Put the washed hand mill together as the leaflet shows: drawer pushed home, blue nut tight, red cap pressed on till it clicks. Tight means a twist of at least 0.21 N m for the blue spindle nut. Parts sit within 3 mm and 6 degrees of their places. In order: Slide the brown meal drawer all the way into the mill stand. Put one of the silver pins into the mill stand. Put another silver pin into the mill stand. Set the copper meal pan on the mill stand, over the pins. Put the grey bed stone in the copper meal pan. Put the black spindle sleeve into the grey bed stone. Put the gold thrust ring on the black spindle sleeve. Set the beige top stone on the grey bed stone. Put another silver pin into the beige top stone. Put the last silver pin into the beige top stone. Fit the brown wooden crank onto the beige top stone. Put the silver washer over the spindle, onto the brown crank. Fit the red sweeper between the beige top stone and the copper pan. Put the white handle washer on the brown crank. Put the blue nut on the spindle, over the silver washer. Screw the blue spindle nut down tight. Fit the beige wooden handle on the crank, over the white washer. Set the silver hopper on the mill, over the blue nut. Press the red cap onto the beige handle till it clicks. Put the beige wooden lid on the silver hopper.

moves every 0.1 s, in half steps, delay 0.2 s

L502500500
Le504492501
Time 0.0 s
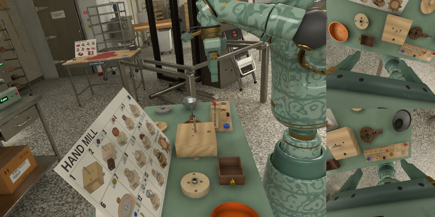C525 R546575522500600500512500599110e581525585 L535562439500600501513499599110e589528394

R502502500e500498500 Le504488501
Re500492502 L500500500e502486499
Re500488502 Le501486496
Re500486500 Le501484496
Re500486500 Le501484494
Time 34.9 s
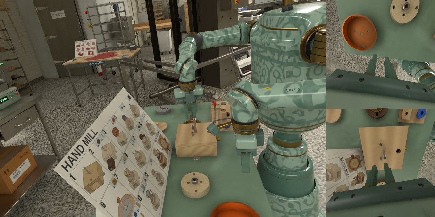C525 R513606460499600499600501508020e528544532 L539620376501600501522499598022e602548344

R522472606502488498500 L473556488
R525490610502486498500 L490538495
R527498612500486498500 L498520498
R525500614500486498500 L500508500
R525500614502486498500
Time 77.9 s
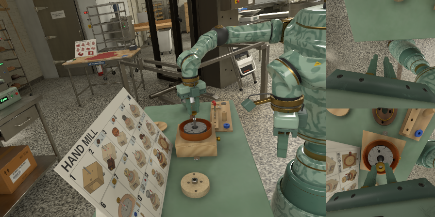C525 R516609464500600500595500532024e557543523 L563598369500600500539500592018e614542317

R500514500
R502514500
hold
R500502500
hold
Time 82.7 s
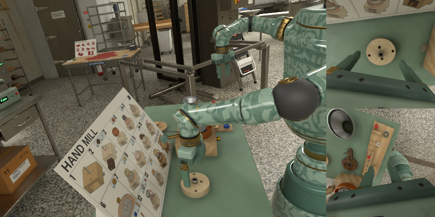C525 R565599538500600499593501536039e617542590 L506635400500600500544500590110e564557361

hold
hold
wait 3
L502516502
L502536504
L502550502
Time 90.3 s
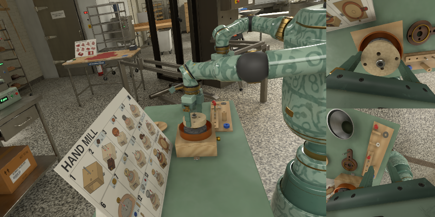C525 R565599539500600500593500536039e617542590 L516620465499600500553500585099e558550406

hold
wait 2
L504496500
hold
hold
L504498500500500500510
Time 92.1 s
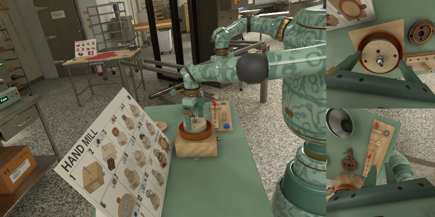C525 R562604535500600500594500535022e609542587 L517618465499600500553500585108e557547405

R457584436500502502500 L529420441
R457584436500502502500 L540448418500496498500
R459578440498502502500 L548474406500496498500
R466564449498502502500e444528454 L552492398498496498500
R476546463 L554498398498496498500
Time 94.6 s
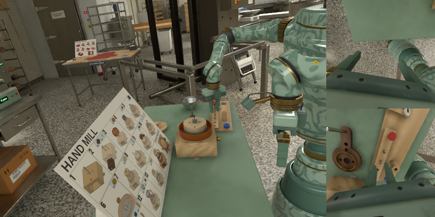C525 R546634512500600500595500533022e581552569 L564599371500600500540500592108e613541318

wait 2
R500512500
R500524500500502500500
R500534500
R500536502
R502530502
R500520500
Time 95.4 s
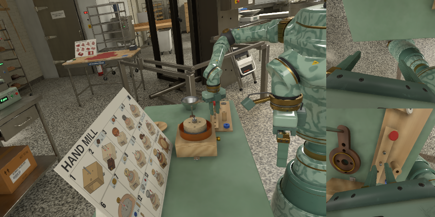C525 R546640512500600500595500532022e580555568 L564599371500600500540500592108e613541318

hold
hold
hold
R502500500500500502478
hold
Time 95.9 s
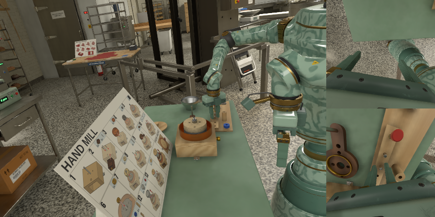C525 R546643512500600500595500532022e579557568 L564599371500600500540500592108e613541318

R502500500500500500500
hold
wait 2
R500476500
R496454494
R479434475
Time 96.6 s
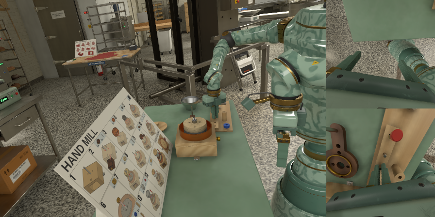C525 R546643512499600500595501532007e580556568 L564599371500600500540500592108e613541318

R462426452
R447428432
R441436423
R438442419
R438442419 L502500500
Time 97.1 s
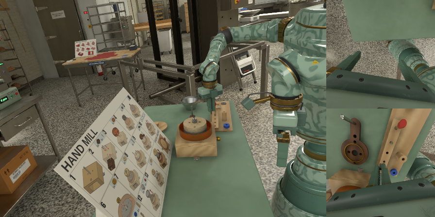C525 R539628503499600500595501532007e574549562 L564599371500600500540500592108e613541318

R438442421
R441444423
R447454430
R458468444
R475488469
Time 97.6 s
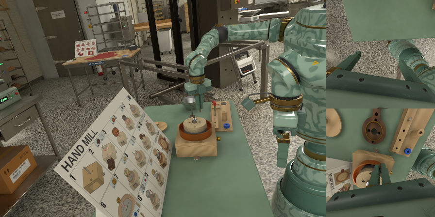C525 R523613482500600500595500532007e562543541 L564599371500600500540500592108e613541318

R489504488
R498510498
hold
hold
hold
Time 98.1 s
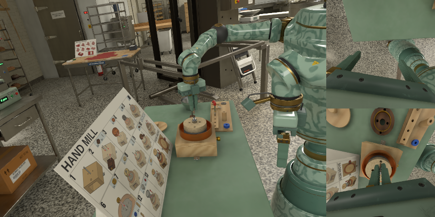C525 R517610474500600500595501532007e559542532 L564599371500600500540500592108e613541318

hold
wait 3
R502512502
R502522502
R502524500
R502518500
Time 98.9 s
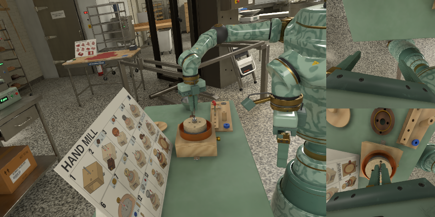C525 R517611474499600500595501532007e559543532 L564599371500600500540500592108e613541318

R502514500
R500512500
R500514500
R502516500
R502510500
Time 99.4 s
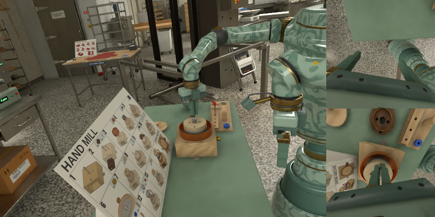C525 R517616474499600500595501532007e559545532 L564599371500600500540500592108e613541318

hold
hold
R500500502500500500513
hold
hold
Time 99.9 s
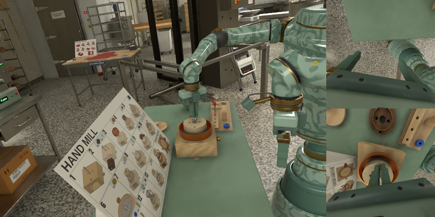C525 R517618474499600500595501532007e559547531 L564599371500600500540500592108e613541318

hold
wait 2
R502476500
R504456506500500500503
R519456529
R539474558
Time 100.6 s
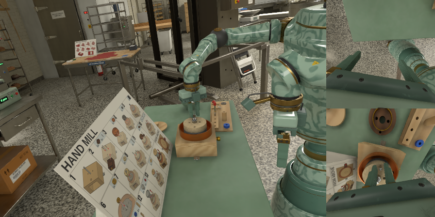C525 R517615474499600500595501532020e559544532 L564599371500600500540500592108e613541318

R554506580
R558536588
R560554587
R558554588
R560554587
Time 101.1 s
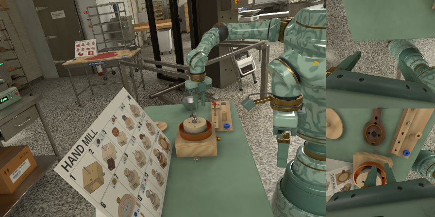C525 R527614489499600500595501532023e565543549 L564599371500600500540500592108e613541318

R560552585
R556552582
R551546576
R539536558
R526524539
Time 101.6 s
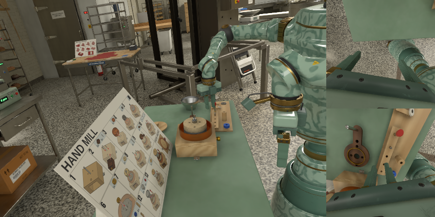C525 R542628511499600500595501532023e579549568 L564599371500600500540500592108e613541318

R515512521
R506504510
hold
R502500500
R502500500
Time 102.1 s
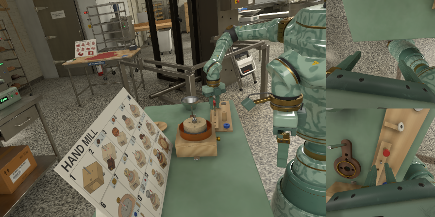C525 R548634521499600500595501532023e587551575 L564599371500600500540500592108e613541318

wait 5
R500512500500498500500
R500526500
R500534500
R500536500
R500530500
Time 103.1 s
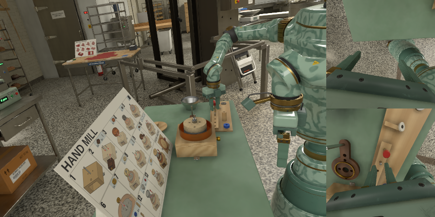C525 R548637521499600500595501533023e586552575 L564599371500600500540500592108e613541318

R502520500
hold
hold
hold
R500500500500500500477
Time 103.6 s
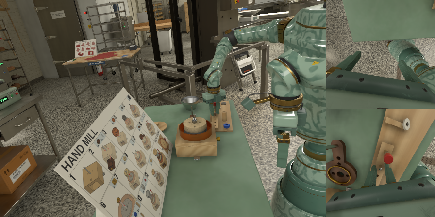C525 R548644521499600500595501533023e585555573 L564599371500600500540500592108e613541318

hold
hold
hold
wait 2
R500476500
R498452496
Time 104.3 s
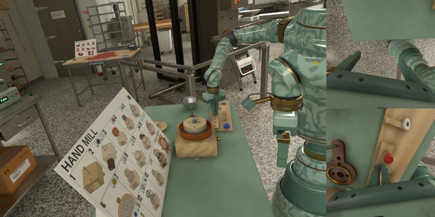C525 R548644521499600500595501533007e585556573 L564599371500600500540500592108e613541318

R489428476
R478420455
R465428427
R456444410
R454456402
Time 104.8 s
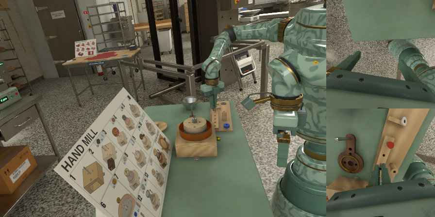C525 R545629515499600500595501533007e584550572 L564599371500600500540500592108e613541318

R452458402
R452458402
R452458402
R452458400
R452458400
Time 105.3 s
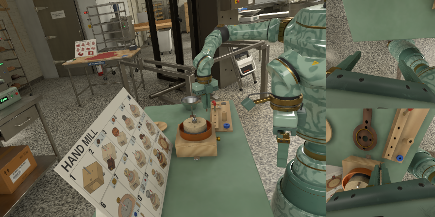C525 R531616487500600500595500533007e565544548 L564599371500600500540500592108e613541318

R454460402
R452460404
R454470408
R458486416
R472510445
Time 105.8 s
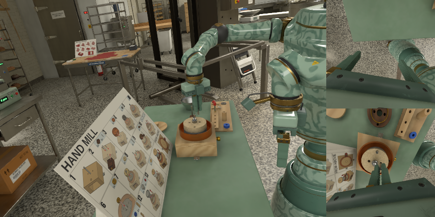C525 R519606461501600500595499533007e558541521 L564599371500600500540500592108e613541318

R487526477
R496526496
R500514500
R500504500
hold
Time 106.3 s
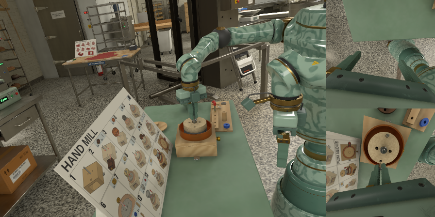C525 R515610453500600500595500533007e557544511 L564599371500600500540500592108e613541318

hold
hold
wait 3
R502512502
R502522502
R502524502
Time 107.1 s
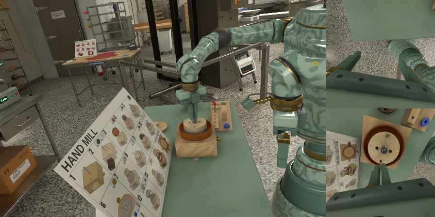C525 R515610453500600500595500533007e557544511 L564599371500600500540500592108e613541318

R502518500500500502500
R502514500
R500512502
R500514502
R502516500
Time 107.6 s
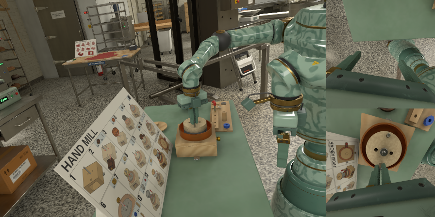C525 R515616453499600500595501533007e557547512 L564599371500600500540500592108e613541318

R502510500
hold
hold
R500498500500500500513
hold
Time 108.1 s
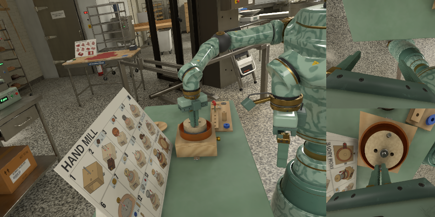C525 R515618453499600500595501533007e557549511 L564599371500600500540500592108e613541318

hold
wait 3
R502478502
R502456508500500500540
R502446536500500500540
R501452570500500500540
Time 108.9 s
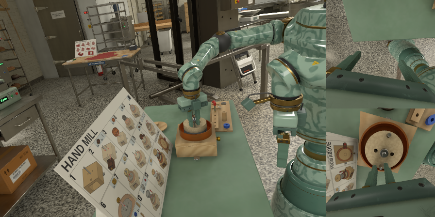C525 R515617453499600500595501533020e557548511 L564599371500600500540500592108e613541318

R500480598500500498540
R503510612500500498540
R503526616
R503528616
R503530614
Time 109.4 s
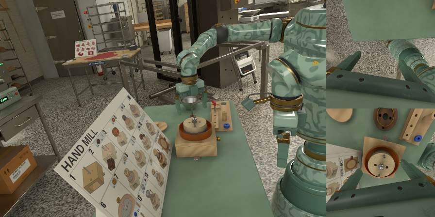C525 R515609472499600500595501533110e559542529 L564599371500600500540500592108e613541318

R503536610
R502554598
R504574582
R502584554
R501582530
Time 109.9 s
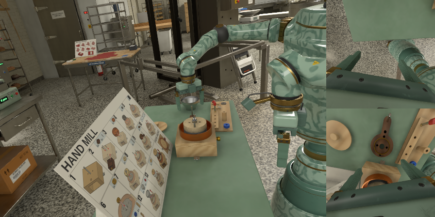C525 R515619500499600500594501533110e566545550 L564599371500600500540500592108e613541318

R500560510
R502538502
R502518500
R502508500
hold
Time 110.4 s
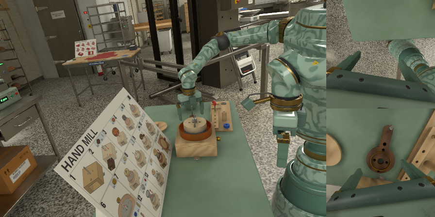C525 R516637508500600500595500533110e567555552 L564599371500600500540500592108e613541318

hold
hold
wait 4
R500514500
R500530498
R500542498
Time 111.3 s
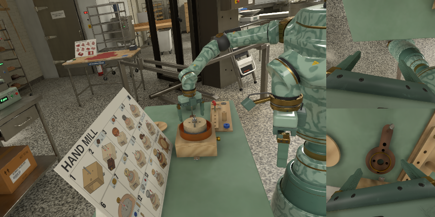C525 R516638508499600500595501532110e567556551 L564599371500600500540500592108e613541318

R500544500
R500536500
R502524500
R502510500
hold
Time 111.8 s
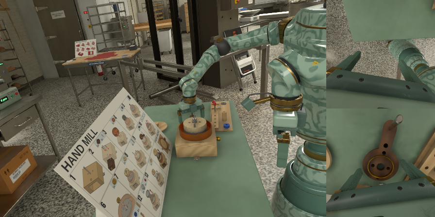C525 R515648508500600500595500533110e567562549 L564599371500600500540500592108e613541318

R500500500
R500500500500500500480
hold
hold
hold
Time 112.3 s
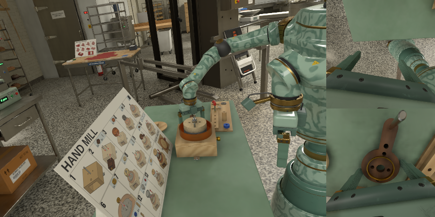C525 R515649508500600500595500532101e567563548 L564599371500600500540500592108e613541318

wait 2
R500476500
R500450500
R500418500
R500396498
R499386486
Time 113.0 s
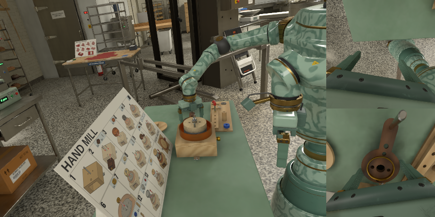C525 R515643508499600500595501532101e567560550 L564599371500600500540500592108e613541318

R501390468500502498500
R501406440
R502426414
R501448396
R501464390
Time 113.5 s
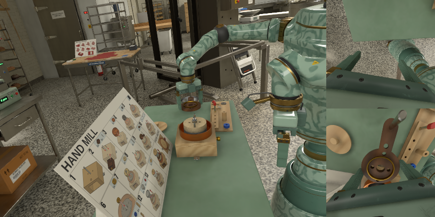C525 R516615496500600500595500532101e565543547 L564599371500600500540500592108e613541318

R501472388
R501476392
R502484408
R503492428
R502504460
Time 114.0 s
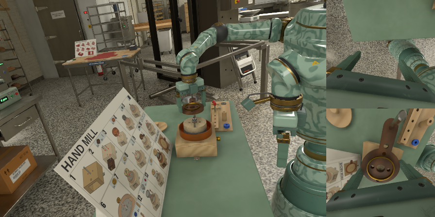C525 R516608471500600500595500532101e559540530 L564599371500600500540500592108e613541318

R501510486
R500508500
R500502500
hold
hold
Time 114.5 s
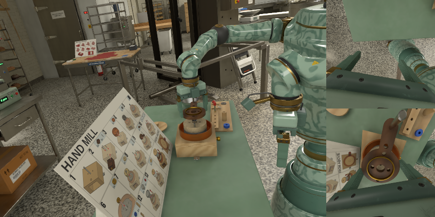C525 R516609464500600500595500532101e558542522 L564599371500600500540500592108e613541318

hold
hold
R500498502500502500500
hold
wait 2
R504512500502500502500
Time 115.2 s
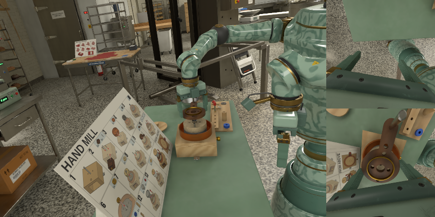C525 R516609463500600500595500531101e557542522 L564599371500600500540500592108e613541318

R504526500
R504526500
R502518500
R502514500
R502514500
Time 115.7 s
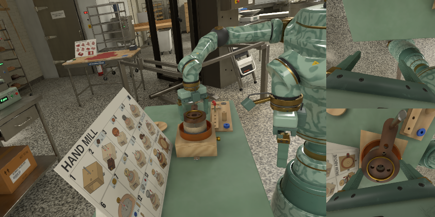C525 R516614463499600501595500531101e557544521 L564599371500600500540500592108e613541318

hold
hold
hold
R500506500
R500512500
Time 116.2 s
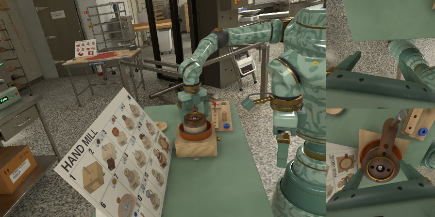C525 R516616463499600501595500531101e557545521 L564599371500600500540500592108e613541318

R500514500
R500510500
hold
hold
hold
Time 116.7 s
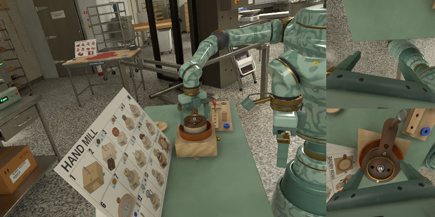C525 R516619463499600501595500531101e557547521 L564599371500600500540500592108e613541318

R502498502500498500510
R502500502
hold
hold
R500494500
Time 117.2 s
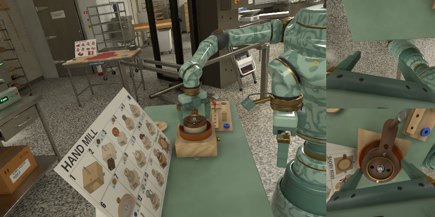C525 R516619463499600500595501532110e557547521 L564599371500600500540500592108e613541318

R500476500
R500452500
R500420500
R504398504500502500460
R513394519500508500460e511442532
